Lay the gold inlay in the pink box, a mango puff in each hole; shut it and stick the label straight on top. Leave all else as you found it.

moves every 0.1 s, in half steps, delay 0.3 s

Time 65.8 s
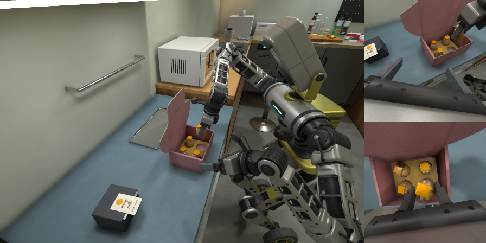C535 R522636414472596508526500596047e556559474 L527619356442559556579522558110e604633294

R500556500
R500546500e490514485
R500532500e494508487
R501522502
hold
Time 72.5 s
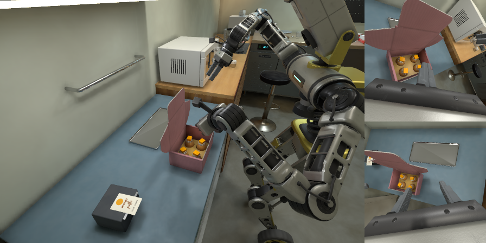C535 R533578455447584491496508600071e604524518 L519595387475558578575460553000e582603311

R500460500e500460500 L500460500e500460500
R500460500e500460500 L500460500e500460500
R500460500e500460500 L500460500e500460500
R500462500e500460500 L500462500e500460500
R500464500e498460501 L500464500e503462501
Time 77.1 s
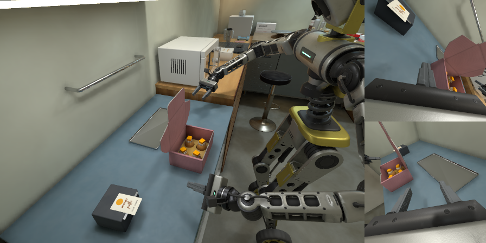C535 R524627488433541439433501574071e622569538 L505638345421532553527441576000e612589302

R503502418507538496500e484544470 L475504527507464500500
R490484419507536493500e456538464 L475496527506464499500
R477470418507532489500 L477492531507462496500
R458454425507524484500 L475486532506462494500e483532556
R447446437505516478500 L474480535506464491500e474530561
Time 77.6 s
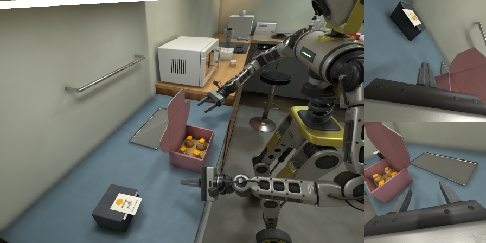C535 R527634468417543466460497592071e625584532 L498642351407528525502436577000e615604316

R438442449503506475500 L474474535506464487500
R437444459501500476500 L476470536507466484500
R450456472498498482500 L477468538509470480500
R469472484498498489500 L477466538511476476500
R485486495499498494500 L480462536513484471500
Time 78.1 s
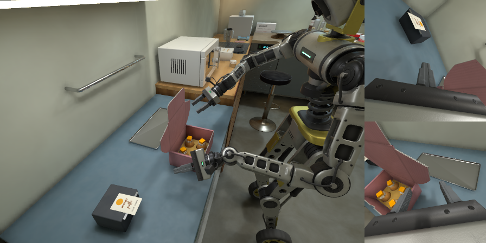C535 R515620450422559481474497597071e602584520 L491636360406535494471434569000e609612331

R494494499 L486462530518490468500
L491464524520498468500
L497466518523506472500
L502472515524510474500
L503478512523514476500
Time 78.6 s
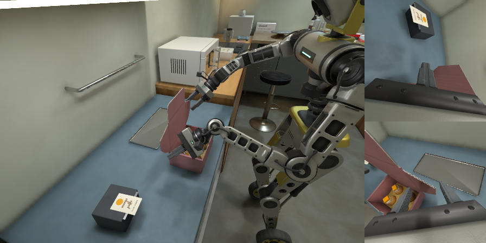C535 R509615447427565479472500596071e593578516 L486627370420558486445436554000e593611343

L504484510520514483500
L506490506517512489500
L506496506514510492500e501498497
L509498506512512493500
L510500508513512494500
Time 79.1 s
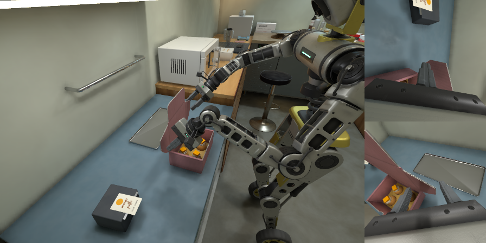C535 R509615447427564479473500596071e593578516 L487620373433574509437438547000e585606341

L511504507514514496500
L517512513518520496500
L526520519521526496500
L533530527523528500500
L537538529523528502500
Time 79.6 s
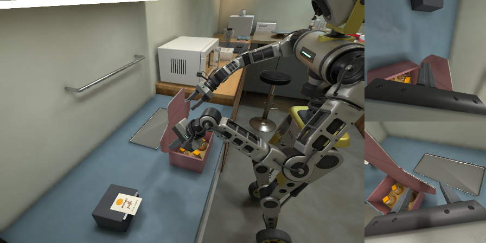C535 R509615447427564479473500596071e593578516 L490621376440575527440435547000e587606339

L530536526517522504500
L522526520509516504500
L512514511506508501500
L505504504
L503502501500500500500
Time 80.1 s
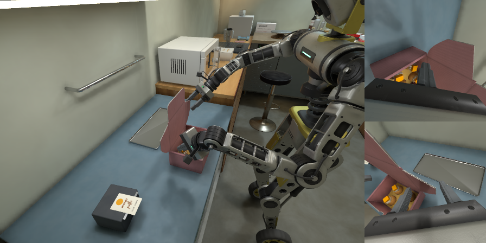C535 R509615447427564479473500596071e593578516 L497629382447568550451427547000e594608336

hold
R499502498 L498502501
R492508495 L494512506
R485516491 L490526511e497506518
R481520488 L489534512
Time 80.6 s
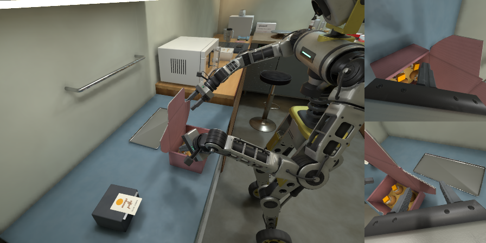C535 R509615447426564479473500596071e593578516 L498630383448567553453426547000e595609336

R483518487500502500500 L490534511
R486514490501504502500 L496528505498502501500
R492510491500506500500 L498522501
R497506495500510500500 L499514498500500500500
R501504497500514500500
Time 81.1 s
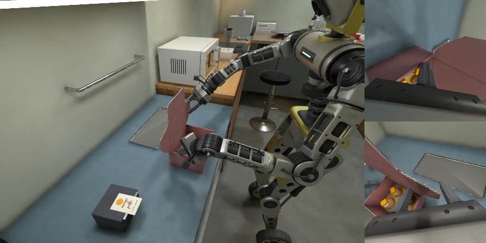C535 R504619444426564480474500597071e590580511 L496638386448567553453426548000e594610339

R503502498500524500500
R507500496500532500500
R508500495500536500500
R508500495500538500500
R507502493500538500500
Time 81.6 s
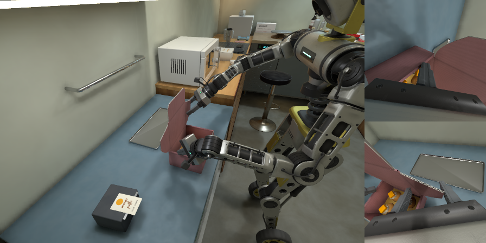C535 R505620444424564494492500600072e589584506 L496638386447566553454425548000e594610339

R508502490498536501500
R514502482497528499500
R524502471499520498500
R529502463500510500500
R530502458500504500476
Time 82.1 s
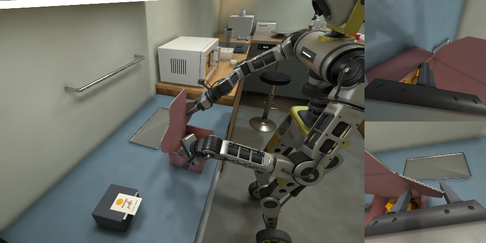C535 R508620442425564518524500597072e586588494 L496638385447566553454425548000e594610339

R522502456
R510500456499502498465
R503500470500508500500
R499502487500516500496
R499502498500514500500 L503512501
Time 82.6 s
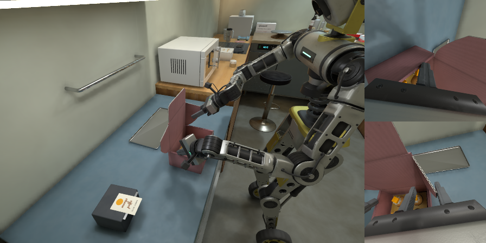C535 R515620433426564522529500596033e585590487 L496638385447566553454425547000e594610339

R499500503500508500495
R500500504500504500500
R500500504500504500500
hold
hold
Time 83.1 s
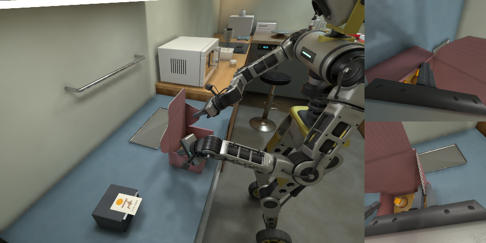C535 R515620431429564529538500593008e584591480 L496638385447566553454425547000e594610339

R499500498500500500493
hold
hold
R498502501
hold
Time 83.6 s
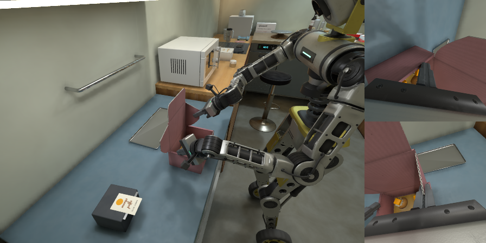C535 R515620431429564530539500592002e584591480 L496638385447566553454425547000e594610339

R498504501 L501504497
R498506501 L497494492
L491478482500504500500
L478458469504508502500
L464450454508512505500
L454446444509518506500
L448446443509520506500e445458487
L447444453509518506500
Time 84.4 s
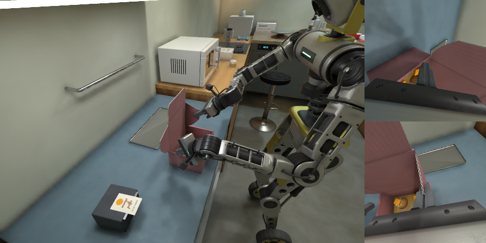C535 R515620431429563530539500592002e584591480 L494633382449566555456424548000e592608337

L444448478506512506500
L443454503503506505500
L451472528
R501506502499500498500 L462488538500500500500
L478502533500498500500
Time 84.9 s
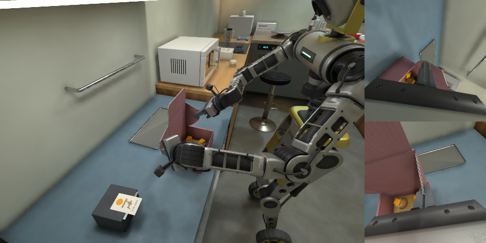C535 R515620431429563530539500592002e584591480 L479618370454558568468418548000e574594335

L495510522500494500500
L506512506499484498500
L513506494500474500500
L519502488500468500500
L520502487500464500500
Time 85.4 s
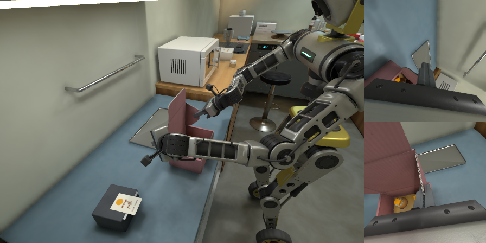C535 R515620431429563530539500592002e584591480 L472616377452557567467418547000e571593339

L521502489500462500500
L525502491502462499500
L529502494502466499500e546534509
L534502498500474500500e543532513
L541502505500486500500
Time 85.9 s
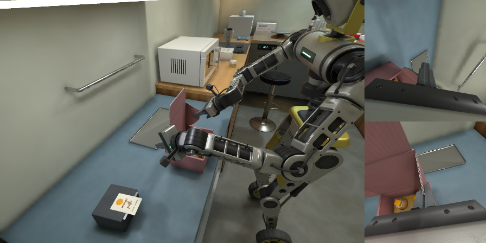C535 R515620431429563530539500592002e584591480 L477616374436557551456418537000e581602336

L549502514
L550502523502500499500
L547502530
L543500535
L538500538
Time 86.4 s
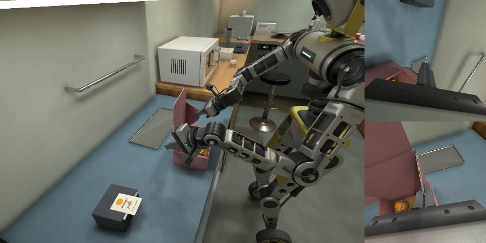C535 R515620432429563531541500591002e584591480 L486616373427557537449418527000e593609337

L528500537
L518498529500502500500
L508498516
hold
L501500502
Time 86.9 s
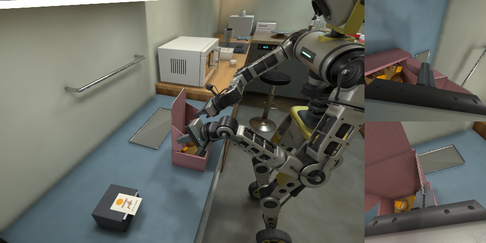C535 R515620432429563531540500592002e584591480 L497616382427557538449418527000e600613340

hold
hold
R501506497500494500500 L507504503500502500500e508504505
R503506501501490502500 L514504503
R504504502503490505500 L521506503501504497500
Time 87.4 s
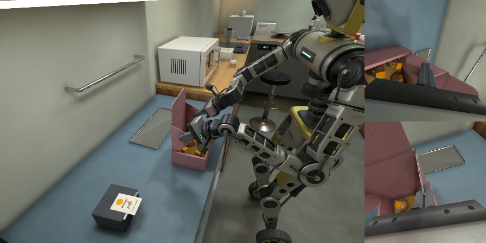C535 R515620432429563531540500592002e584591480 L498616383427557538450418527000e600613340

R507506503503492508500 L521506503501506497500
R510508501505494516500 L522510501500508500500
R512512497507496522500 L521514496500512500500
R516516495510500527500 L522516493500516500500
R515518493511500529500 L519518493500518500500
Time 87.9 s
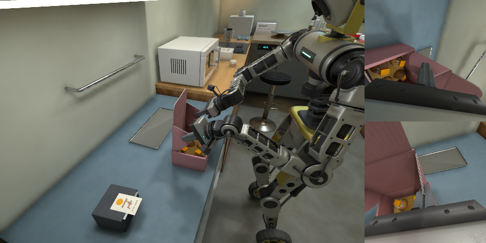C535 R516621432424559527534500594002e585592484 L501617384429558540450418528000e603613339

R516520495511500529500 L520522495500518500500
R515520493511500529500 L520522495500516500500
R515522493511500529500 L519524493500514500500
R513522494511500529500 L517524494500512500500e515498486
R511522495511500529500 L516526495502508499500e516500492
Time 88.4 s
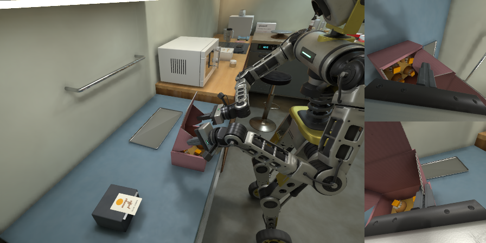C535 R520625431412537530533501594002e589596483 L507621382435557549454418535000e607612332

R510522496510500527500 L516524495502506499500e517500494
R510518496509500522500 L511520491
R508514497507500519500 L507512489
R503508498 L501498483
R502504499502500503500 L495478480500498500510
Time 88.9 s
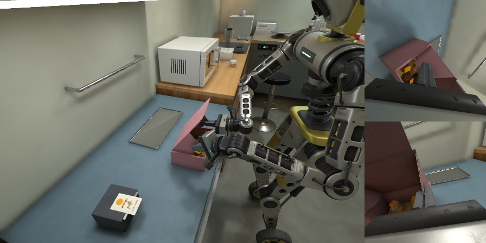C535 R523631430406507532532502595002e593601476 L512628380440557556458418539000e612611328

L495448484497494499506
L499420494499490498516
L502400499499486498500e474494500
L502396503499486498517e462494507
L501398516499484498500e447494517
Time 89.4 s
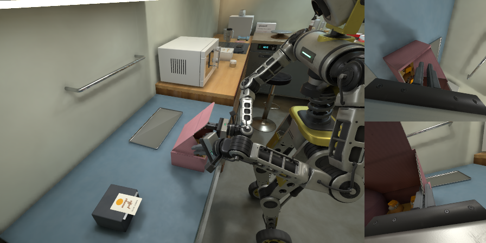C535 R524633430405500532532502595002e594602475 L512622377439558554456419538005e611609324

L498406532498480497517e431492529
L498418550498478497500e421492547
L501432566498478497518e421492563
L512456580498482497500e437496570
L524476588499490498500e458500569
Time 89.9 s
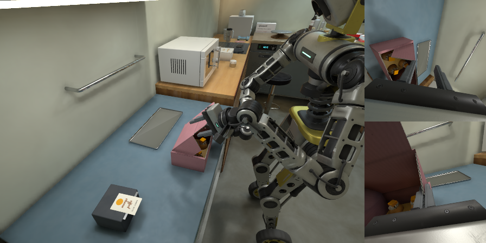C535 R524633430405500532532502595002e594602475 L512598380433560544450420533050e600608328

L534494592500496500500e477506566
L534502589e489508561
L529506569
L517504543500500500503
L508502521
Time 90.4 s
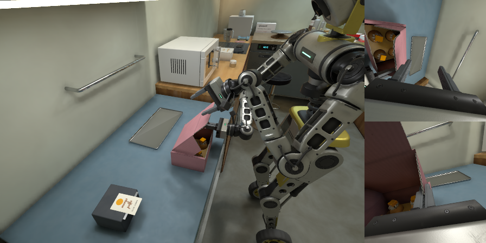C535 R524633430405500532532502595002e594602475 L516587401429562534444421527068e585607345

hold
hold
hold
hold
hold
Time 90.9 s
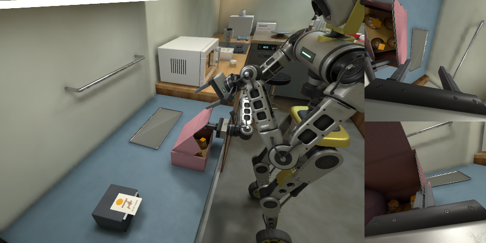C535 R524633430405500532532502595002e594602475 L520588412429562534444421527071e584608352

L508512495500502500500
L520524490
L528538488
L530550491
L522564493
L510570496e557518474
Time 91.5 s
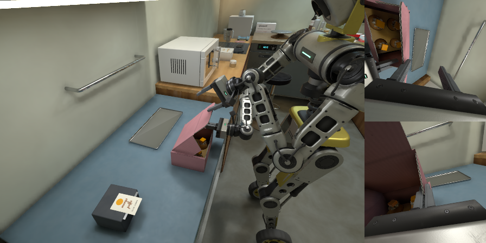C535 R524633430405500532532502595002e594602475 L524592410429561535445421527071e589610349

L494572501
L480568505500500500497
L470562509
L469552510
L476534508
